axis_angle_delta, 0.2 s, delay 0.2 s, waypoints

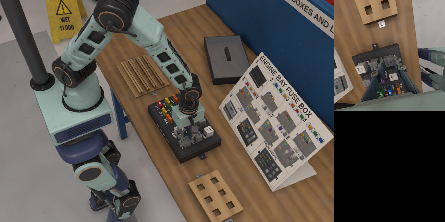R 317 -247 81, 0 0 -100, -100 -1 0, 27. Base. Camera -73 -873 1156, 28 56 -78, 89 -45 -1

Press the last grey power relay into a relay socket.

position: 0.0 0.0 0.2; rotation: 0.92 -0.11 -0.39 0.5; gripper: 3.5
base: 0.0 0.0 0.0
